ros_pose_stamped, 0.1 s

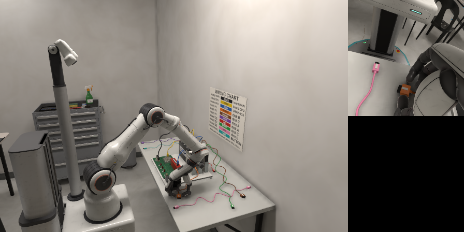R 471 93 6, -7 -23 -97, -96 28 0, 19, tips 24 38 155, 24 95 157, 9 62 105, -14 57 94, -30 55 85. Base. Camera 81 -885 814, 33 90 -29, 94 -35 -1
pose: {position: {x: 0.4713, y: 0.0935, z: 0.0056}, orientation: {x: 0.595, y: -0.794, z: 0.071, w: 0.097}}
gripper: {position: 0.0186}
thumb: {thumb_x: 0.0242, thumb_y: 0.0384, thumb_z: 0.1546}
index: {index_x: 0.0240, index_y: 0.0950, index_z: 0.1566}
middle: {middle_x: 0.0088, middle_y: 0.0616, middle_z: 0.1053}
ring: {ring_x: -0.0138, ring_y: 0.0574, ring_z: 0.0937}
little: {little_x: -0.0303, little_y: 0.0554, little_z: 0.0846}
base: {forward: 0.0000, left: 0.0000, turn_left: 0.000}

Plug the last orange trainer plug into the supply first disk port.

pose: {position: {x: 0.4705, y: 0.0926, z: 0.0028}, orientation: {x: 0.595, y: -0.795, z: 0.071, w: 0.096}}
gripper: {position: 0.0185}
thumb: {thumb_x: 0.0244, thumb_y: 0.0379, thumb_z: 0.1545}
index: {index_x: 0.0245, index_y: 0.0947, index_z: 0.1564}
middle: {middle_x: 0.0088, middle_y: 0.0618, middle_z: 0.1052}
ring: {ring_x: -0.0139, ring_y: 0.0574, ring_z: 0.0938}
little: {little_x: -0.0300, little_y: 0.0556, little_z: 0.0848}
base: {forward: 0.0000, left: -0.0001, turn_left: 0.000}
